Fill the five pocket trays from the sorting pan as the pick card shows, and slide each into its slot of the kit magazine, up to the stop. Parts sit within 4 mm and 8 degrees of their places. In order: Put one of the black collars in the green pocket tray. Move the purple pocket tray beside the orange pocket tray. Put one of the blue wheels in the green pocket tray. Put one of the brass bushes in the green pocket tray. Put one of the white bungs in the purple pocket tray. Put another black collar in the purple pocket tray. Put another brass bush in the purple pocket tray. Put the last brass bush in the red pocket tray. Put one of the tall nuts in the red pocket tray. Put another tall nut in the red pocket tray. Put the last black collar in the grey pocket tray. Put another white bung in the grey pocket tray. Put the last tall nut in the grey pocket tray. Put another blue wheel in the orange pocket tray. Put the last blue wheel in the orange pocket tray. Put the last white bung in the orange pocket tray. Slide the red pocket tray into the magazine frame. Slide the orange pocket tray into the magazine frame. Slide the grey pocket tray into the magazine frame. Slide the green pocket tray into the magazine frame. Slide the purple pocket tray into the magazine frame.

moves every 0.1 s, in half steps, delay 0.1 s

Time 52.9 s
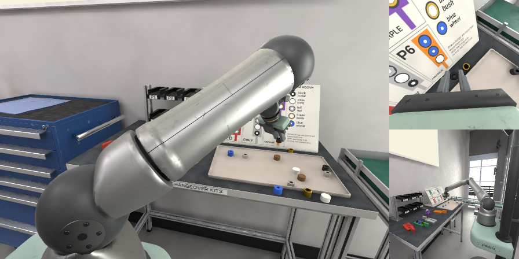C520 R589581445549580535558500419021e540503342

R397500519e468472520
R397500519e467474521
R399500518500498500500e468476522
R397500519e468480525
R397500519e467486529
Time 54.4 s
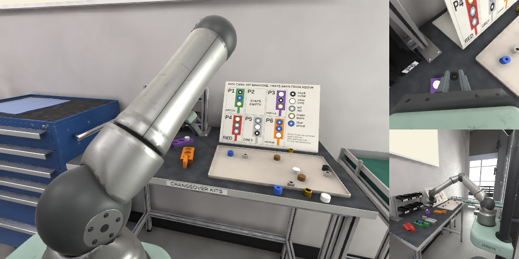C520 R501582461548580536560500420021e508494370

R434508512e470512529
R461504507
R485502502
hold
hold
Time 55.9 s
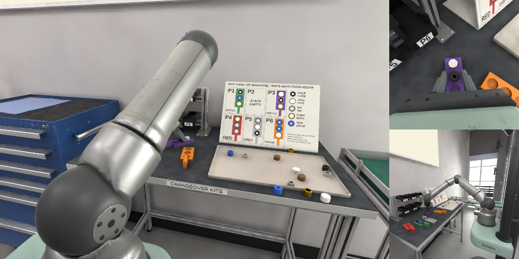C520 R489591463548580536561500421033e504499377

R500494500
R503474497
R508456491e509476476
R534456469e524466457
R560468447e536456438
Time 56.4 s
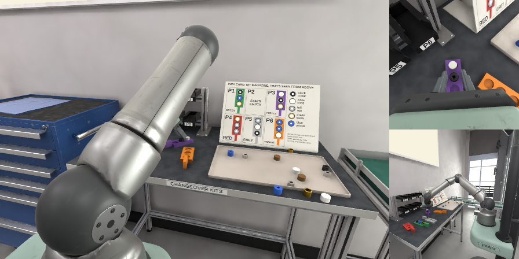C520 R489585463548580536561500421033e504496374

R574482432500500503500e539456429
R575496431499500504497e539462429
R577502429497500503507e534468431
R577500429e529470428
R578500428499500501500e523472428
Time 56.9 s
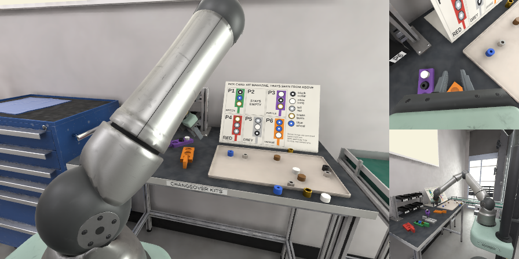C520 R509581445546581536561500421030e514485355

R580500429497500503500e520472429
R578500431e516474430
R577500429e512478432
R578500428499502501500e509480432
R577500429497500503500e506482435
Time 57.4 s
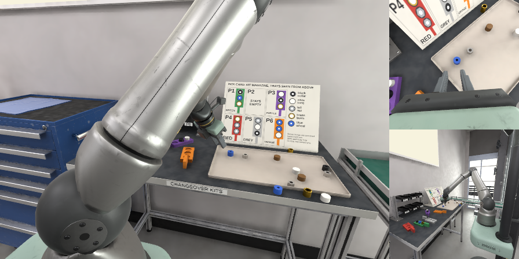C520 R530581425545582535561500421030e519477335

R577500429497500503500e505484436
R578500428e502488439
R580500429499500501500e501490441
R577500429e502494445
R577500429499500501500e502496448
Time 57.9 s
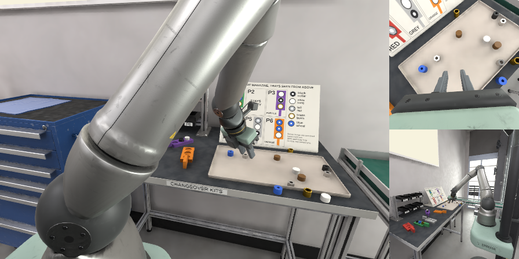C520 R552581406543584534561500421030e520473317

R577500429497500503500e504500449
R580504429e510506449
R577506429499502501500e515512449
R575510431
R573512434499500501500
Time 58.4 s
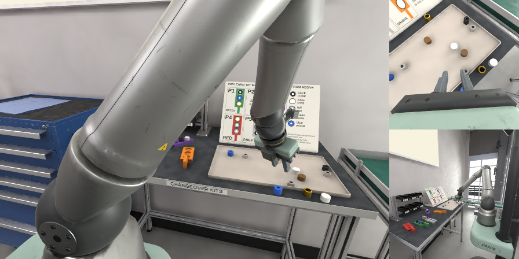C520 R573582386542585532561500420030e523474303

R559512446
R541508462499500501500
R521504481
hold
hold
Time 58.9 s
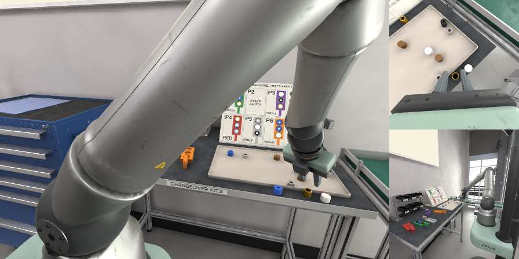C520 R587584373541586531561500421030e527478294

hold
R500520500e512508505
R500538503e519516512
R500536503e516514512
R500520500
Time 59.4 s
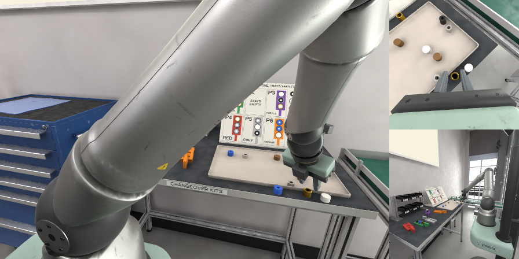C520 R587588374541586531561500420030e529480295

R500510497
R500504500
hold
hold
R500500500500500500470
hold
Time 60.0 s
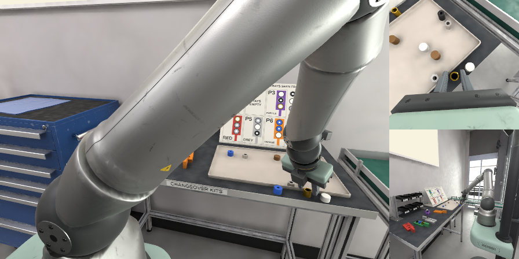C520 R587591373541586531561500420030e530481296

hold
hold
R499488501
R496466504
R488450510
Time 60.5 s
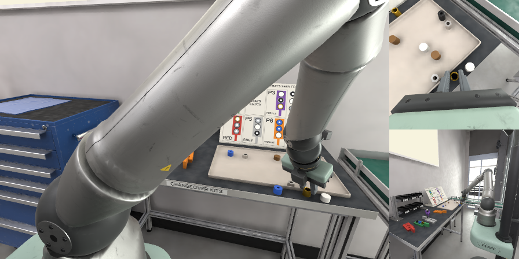C520 R587591374541586531561500420021e530480296

R478448518
R478462518
R488484510
hold
R501500499
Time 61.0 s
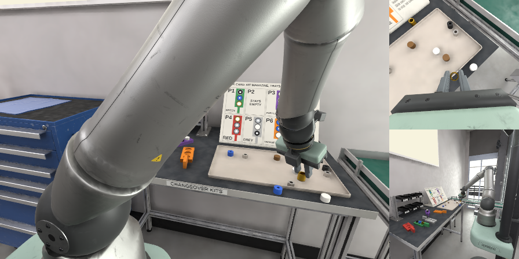C520 R583580377541586531561500420021e523475296

hold
hold
R500500500
R497500503
R479500516
R459500533e488488527
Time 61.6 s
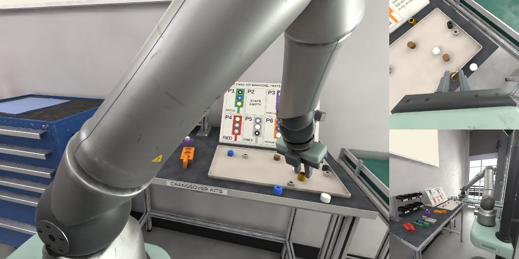C520 R583580377541586531561500420021e523475296

R440498550e484484540
R424500561e483484550
R416500567e482486554
R416500567e485492551
R417500568e489496550
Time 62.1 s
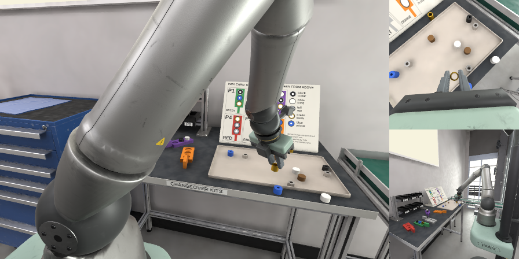C520 R565580391541586531561500420021e519471307

R417500568e492500553
R417500565e495502553
R417500565e496506554
R417500568e496510557
R417500568e496514560
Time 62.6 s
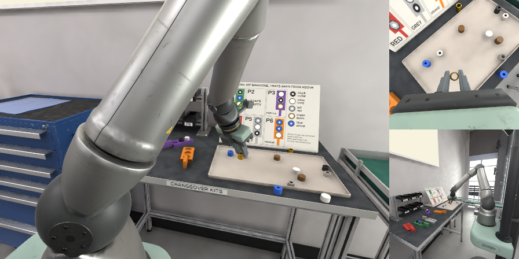C520 R542580409541586531561500420021e517471322

R417500565e497516562
R419500567e494518565
R417500568e491522568
R416500567e488524568
R417500565e484526570
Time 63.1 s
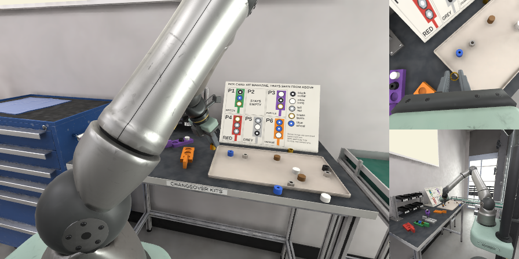C520 R519580428541586531560500420021e515476340

R419502567e480530571
R419504567e474532572
R417506565e471536572
R417510565e469538572
R423514562e466540569
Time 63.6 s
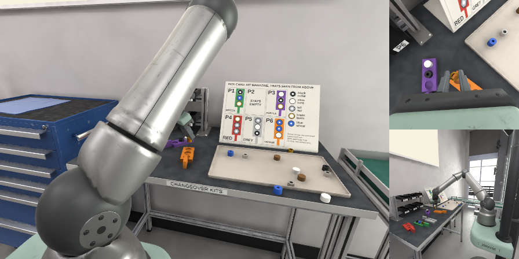C520 R497581447541586531560500420021e509485359

R440514550
R456510536
R478504518
R493502504
hold
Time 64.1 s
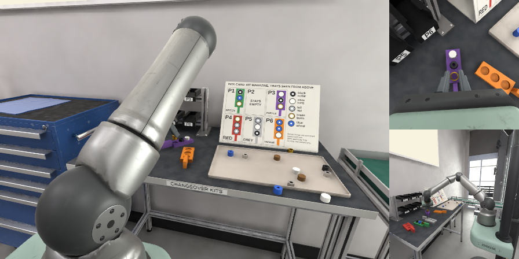C520 R482584458541586531561500420021e502492372

R500500500
R500500500
R501514501
R501526501
R500526503
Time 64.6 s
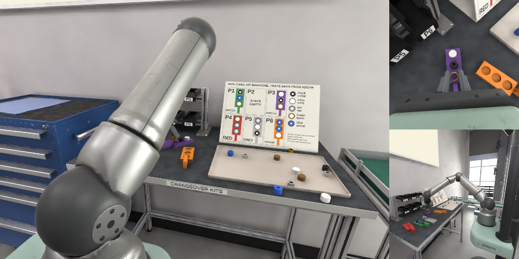C520 R482586458541586531561500420021e502493373

R500518500
R500510500
R500504500500500500514
R500500500500500500512
hold
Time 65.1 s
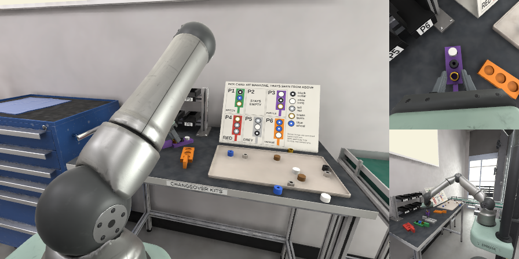C520 R482589459541586531561500420035e502495375

hold
R500496500
R504476498
R514456497501500499500e508482480
R548460493503500497500e522480468
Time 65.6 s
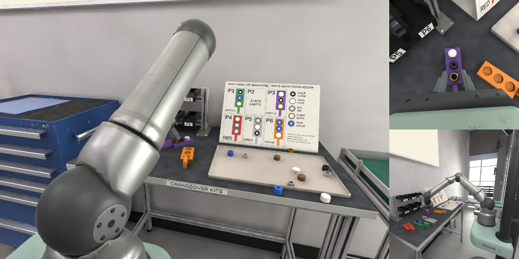C520 R483586458541586531561500420033e502494374

R585476489503500494500e534480461
R603488486503500494500
R604496485504500496497
R606500486504500496500
R604500485504502496500e538496465
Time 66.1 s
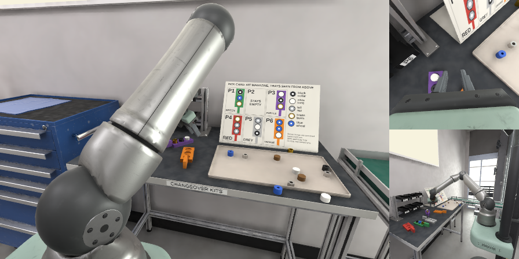C520 R510581455545582534561500420030e512488361

R606500486505502494500e537500466
R606500486504500493500e534500466
R604500485504500493500e531502469
R604500485505500494500e531504469
R606500486504500496500e530506471
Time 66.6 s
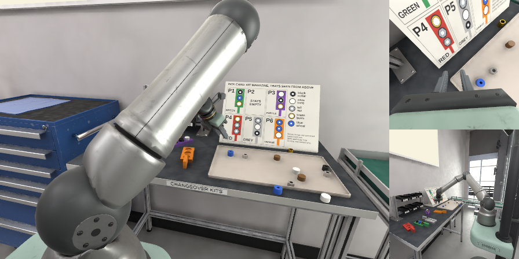C520 R536581451549579537560500420030e520488354

R606500486504500496500e530510473
R604500485505500494500e532512475
R604500485505500494500e530514476
R603500486504500493500e529516481
R606500486504502493500e529520481
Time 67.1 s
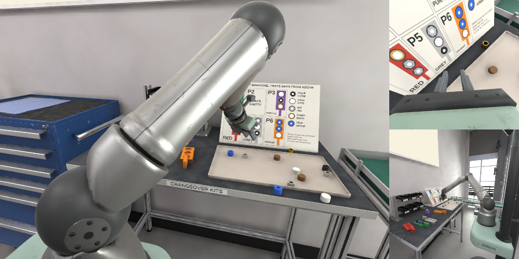C520 R565581447553575540560500420030e528491346

R607502485504502496500e530524482
R604504485504500496500e532528483
R603508486505500494500e532532486
R597510487505500494500e529534489
R579508489503500494500e524528492
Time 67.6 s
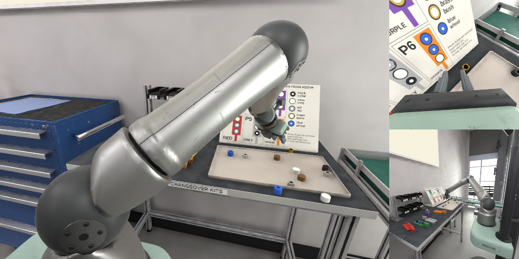C520 R594582443557570542559500420030e537498342

R558506491501500496500e518522495
R528504496
R507500498501500499500
R499498501
hold
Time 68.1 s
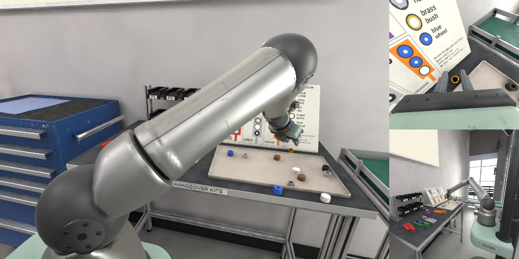C520 R605584442559568543560500420030e541503341

R500504500
R500520500
R500536500
R500534500
R500522500
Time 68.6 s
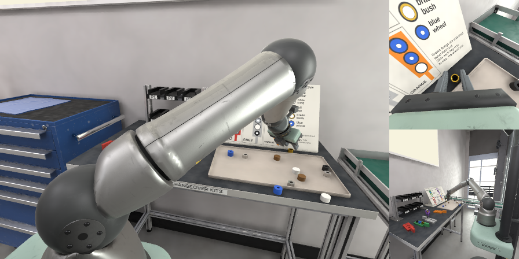C520 R605589442559568543560500420030e542505342

R500510500
R500504500
hold
R500502500500500500470
hold
R500500500
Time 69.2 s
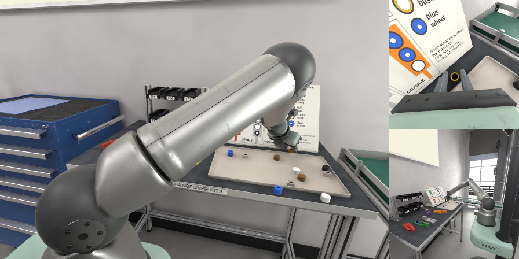C520 R605591442559568544560500420021e542506343

hold
R500496500
R497476500
R492456500500498500500e492478485
R477446504500490500500
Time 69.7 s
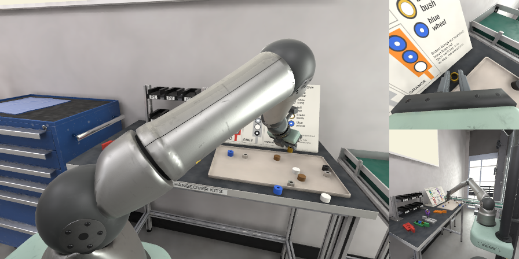C520 R604587442559568544560500420020e542505342

R468454505500486500500
R476470505500490500500
hold
hold
hold
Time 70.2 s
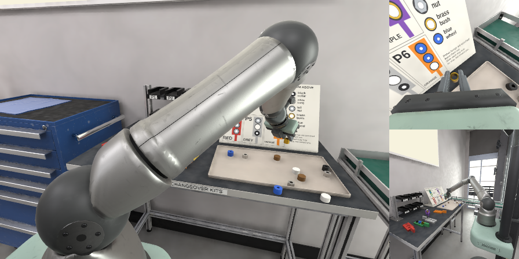C520 R599579443555568548566500424020e539499338

R473500505
R445500509500498500500
R417498513500498500500e479474505
R403500513500498500500e476474508
R394502516e471474514
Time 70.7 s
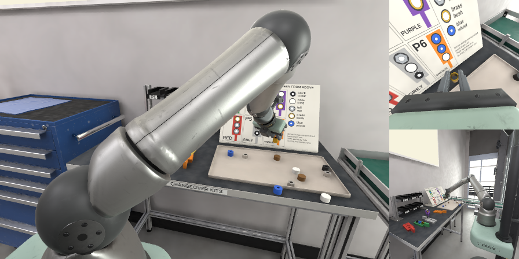C520 R586579445555568549566500425020e536495339

R392500517499496501500e471476517
R393500515e472480518
R394500516500498500500e471484522
R393502518500498500500e471486525
R393500515500496500500e470488527
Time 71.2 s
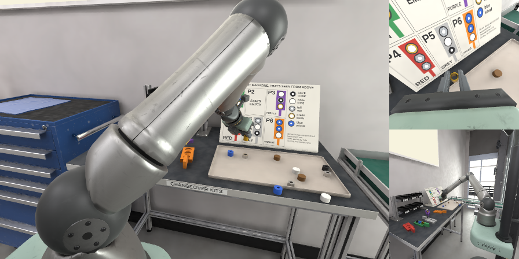C520 R556579449554568550568500427020e528489344

R393500515e468490528
R393500518500498500500e467494532
R393500518500498500500e467496535
R394500516499496501500e467498535
R394500516e466500537
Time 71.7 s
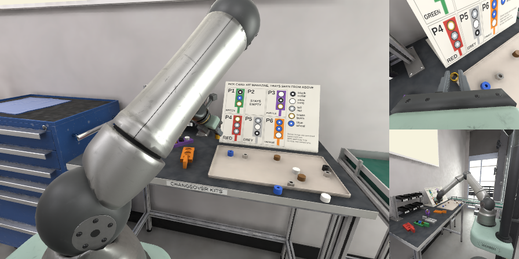C520 R526579454552568552570500429020e519487353

R393500515500498500500e463502540
R393500515500496500500e462506541
R392500517e460508542
R393500518500498500500e456512544
R394502516500498500500e453514544
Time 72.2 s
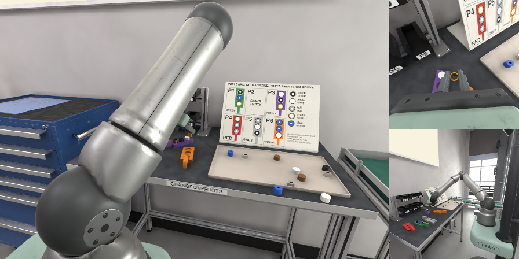C520 R496579458550568553572500431020e509488364

R394500516500496500500e452514543
R394500516e449516543
R393500515500496500500e446520543
R393500515e445522542
R393500515500498500500e441524540
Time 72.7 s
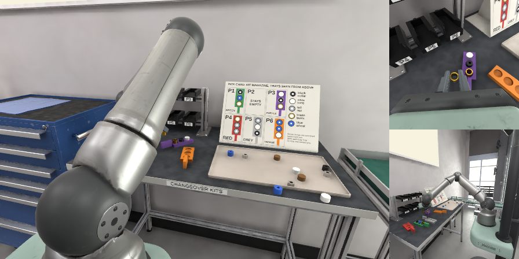C520 R467579463549568554575500433020e495492376

R393502518500496500500e436526539
R393502518e433528536
R394504516501496501500e430532534
R394510516e429536532
R399512515501498499500e429540529
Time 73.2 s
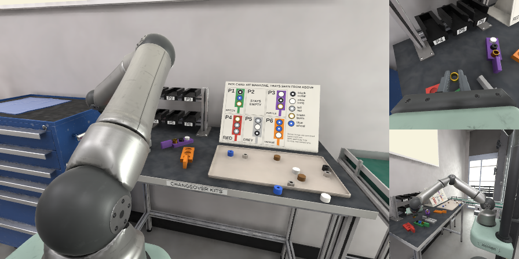C520 R437580467547568556576500435020e477500386

R418512511501498499500
R444510508500498500500
R472504504
hold
hold
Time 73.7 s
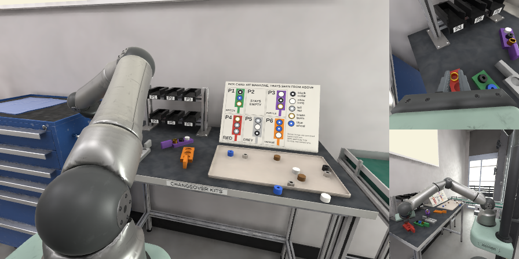C520 R421583470547568556577500436020e463507391

hold
hold
R507508510
R513516518
R510520515
R503518506
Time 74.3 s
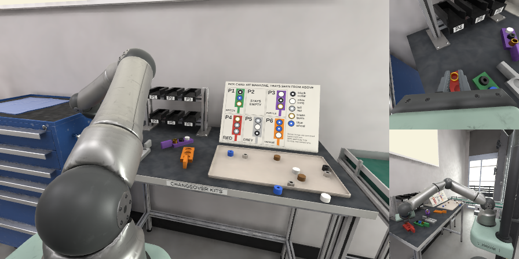C520 R422584472547568556577500436020e463509392

R500516500
R500514500
R500510500
R500506500500500500514
hold
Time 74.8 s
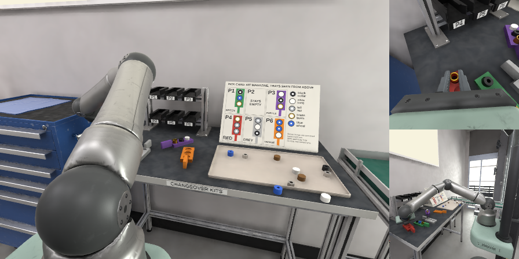C520 R423589472547568556577500436020e463511393

hold
hold
R500496500
R503476497e513490495
R514458491499502501500
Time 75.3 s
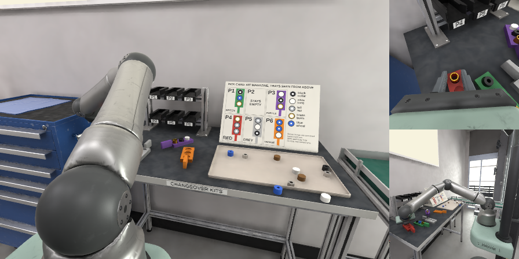C520 R423588472547568556577500436034e463511393

R546462474496506504500
R574476459495512506500
R590490450492514506500e571460471
R590498447490514507506e575466469
R593500447492516509500e571466465
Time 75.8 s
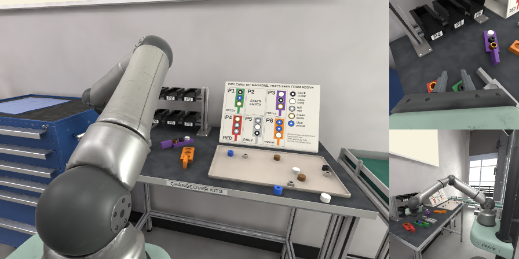C520 R439581463548573549571500430035e476501387

R590500447493516507500e567468461
R590500447492514509500e565470457
R592500449492514509500e565470454
R593500447492516509500e560472450
R590502447492516509500e558474447
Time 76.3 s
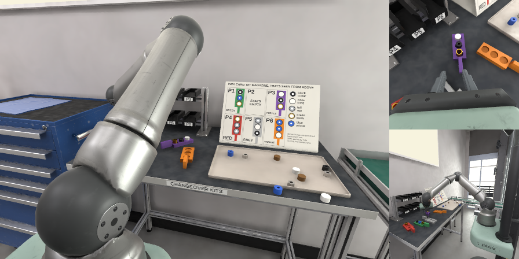C520 R465581448548580537561501421040e495492375

R590500447493514507500e555474444
R592500449493514507500e553476440
R590500447493514510500e550478437
R590500447493516510500e549480436
R592500449495516509500e543484436
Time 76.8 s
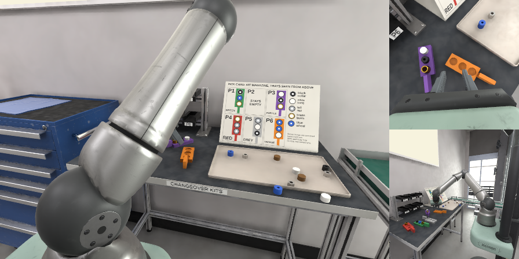C520 R490581433545586526549500413040e510485359

R592500449495514509500e540486433
R590500447496514510500e539488432
R590500447496514510500e534490434
R590500447493514510500e533494435
R589500449496514510500e532498437
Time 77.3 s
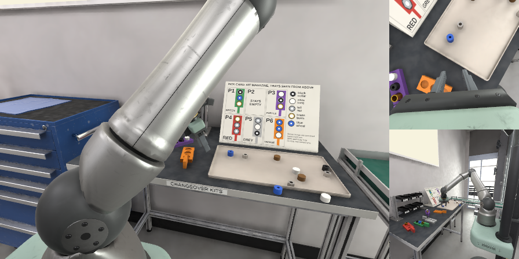C520 R515581419539591516537500407040e521481340

R590500450496514510500e529500437
R590500447496516510500e528504438
R590500447496516510500e528508441
R590500447496514510500e526510442
R590500450499514510500e526514445
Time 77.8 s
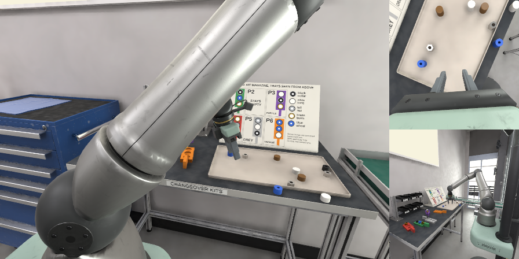C520 R540581404531595507523500403040e529481323

R589502449499514510500e526518448
R590506447499514510500e525522452
R589508449499514510500e525526458
R587512450499514510500e527530462
R583516452497514509500e527532468
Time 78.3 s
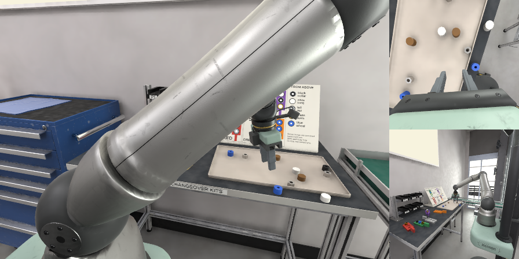C520 R565582390522597503510501400040e537487308

R567514461499510507500
R547510473500508506500
R524506486
hold
hold
